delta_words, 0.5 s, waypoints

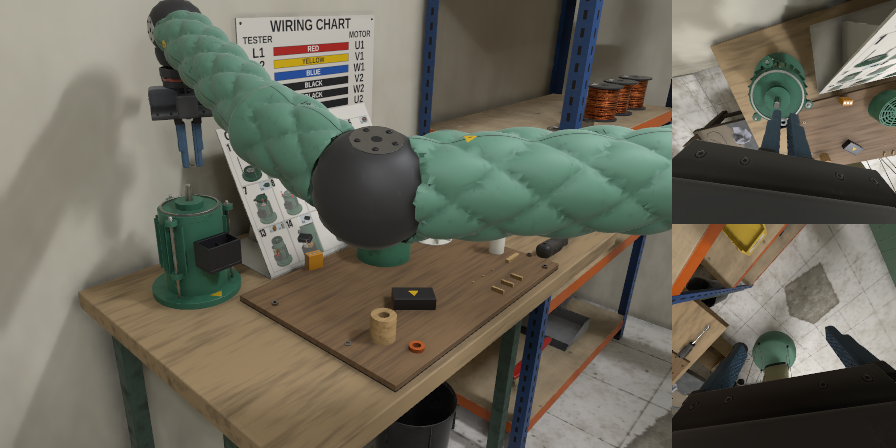R 900 163 1299, 0 100 0, 96 0 29, 110. L -242 252 898, 1 100 0, 95 -1 30, 10. Base. Camera 1296, 0 38 93, 100 0 0

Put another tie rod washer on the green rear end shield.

R right 0 tipaway 0 L left 60 down 54 away 48 tipnear 1 ccw 27 tipleft 1 close 3 B500500500
